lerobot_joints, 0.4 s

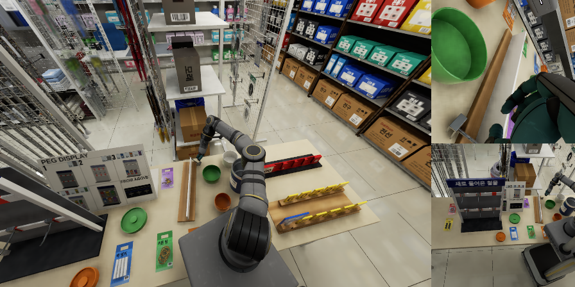R joints 48 91 82 57 -46 93 -139, 527 -44 84, 24 28 -93, -76 65 -1, 8, tips 15 24 91, 15 54 91, 6 37 62. Torso joints 572. Base. Camera 11 121 764, 61 -32 -73, -46 -89 0
{"j1.pos": 48.1, "j2.pos": 91.3, "j3.pos": 81.7, "j4.pos": 57.3, "j5.pos": -46.3, "j6.pos": 93.5, "j7.pos": -139.3, "grip.pos": 10, "thumb_x.pos": 14.8, "thumb_y.pos": 24.5, "thumb_z.pos": 90.6, "index_x.pos": 14.6, "index_y.pos": 54.5, "index_z.pos": 91.3, "middle_x.pos": 5.7, "middle_y.pos": 36.6, "middle_z.pos": 62.0, "t1.pos": 572.2, "forward.pos": 0.0, "left.pos": 0.0, "turn_left.pos": 0.0}

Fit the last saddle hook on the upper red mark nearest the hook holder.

{"j1.pos": 43.7, "j2.pos": 95.7, "j3.pos": 81.5, "j4.pos": 50.2, "j5.pos": -44.7, "j6.pos": 92.1, "j7.pos": -141.9, "grip.pos": 11, "thumb_x.pos": 14.8, "thumb_y.pos": 24.7, "thumb_z.pos": 91.3, "index_x.pos": 15.1, "index_y.pos": 55.0, "index_z.pos": 92.0, "middle_x.pos": 5.7, "middle_y.pos": 36.6, "middle_z.pos": 61.3, "t1.pos": 572.3, "forward.pos": 0.0, "left.pos": -0.3, "turn_left.pos": 0.0}
